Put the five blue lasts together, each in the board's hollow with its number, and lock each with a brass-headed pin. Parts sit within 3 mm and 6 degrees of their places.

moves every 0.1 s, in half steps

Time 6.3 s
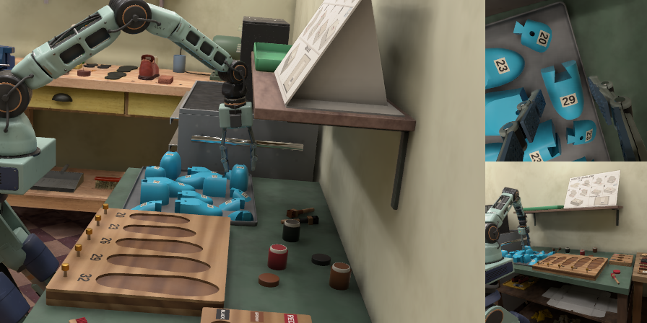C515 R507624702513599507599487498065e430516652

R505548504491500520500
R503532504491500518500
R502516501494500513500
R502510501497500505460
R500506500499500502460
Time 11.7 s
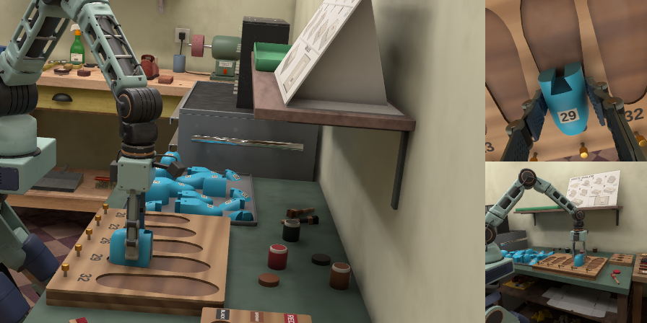C515 R456624542501600500500500400054e406503594

R496504500
R493502501
R494504499
R497504501501500498510
R500502500501500498507
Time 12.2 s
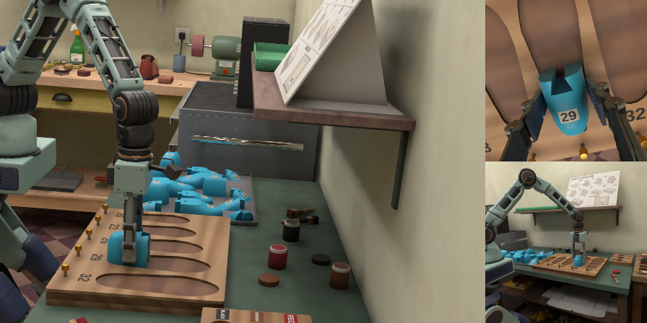C515 R455625542502600500500500400061e405503593

hold
hold
hold
hold
hold
hold
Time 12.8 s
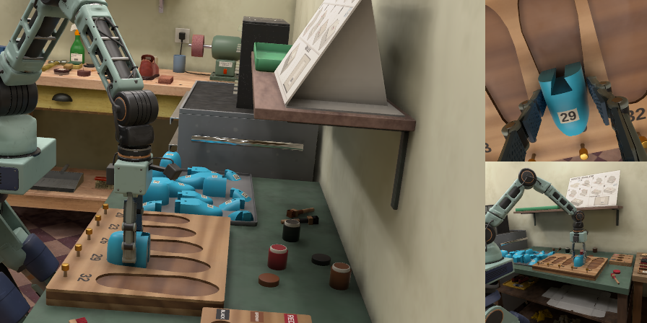C515 R455625542502600500500500400061e405503593

hold
R500488500
R499472502
R502446510500494500500
R503426521499488502500
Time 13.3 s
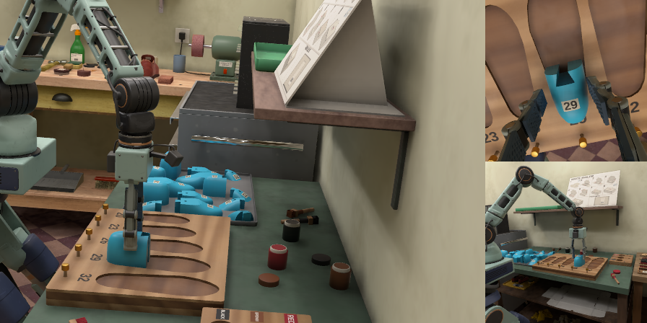C515 R456616543502600500503500400061e403500595

R509416542499476502500
R514422564500462500500
R519436586500450500500
R521454601500442500500
R526470609500436500500
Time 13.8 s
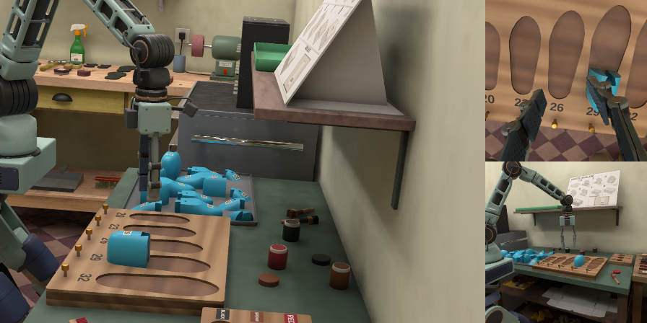C515 R460599565502600499545498411061e394490608

R524482613501434503500
R524494613501434503500
R525502611502434501504
R525508611500434500500
R525512611500434500500
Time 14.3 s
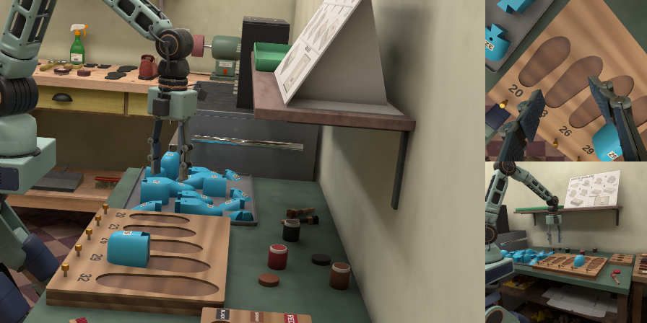C515 R467598596501600499590498456065e391487617

R524516613502436501500
R525516611502436501500
R524518613501434498500
R525518611501434498500
R523518610502436501500
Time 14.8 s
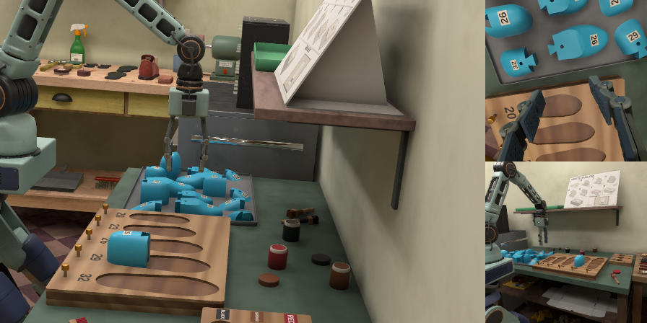C515 R474603627501600500599499517065e396488622

R524518613502434501500
R524518613500434500500
R524518613501434498500
R526518614501436498500
R525520611501436498500
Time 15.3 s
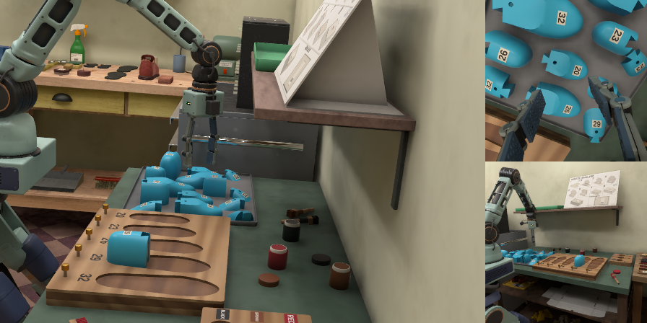C515 R480608658501600500570500571065e408494627

R525522611502434501500
R524524613502434501500
R526528614501434498500
R523532610501436498500
R521534596501446498500
